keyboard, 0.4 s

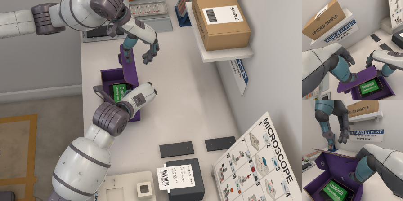R -41 1000 775, -9 75 66, 91 -21 36, 10, tips 20 36 152, 27 67 154, 4 65 154. L -42 884 831, -15 99 -3, -97 -16 -19, 35, tips 21 -30 153, 30 -85 155, 6 -86 155. Base. Camera 1132, 0 81 59, 100 0 0

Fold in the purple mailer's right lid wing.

R> d16 r3 s27 q3 l3 z42 thumb 2 -18 1 index 3 23 1 middle 2 21 0
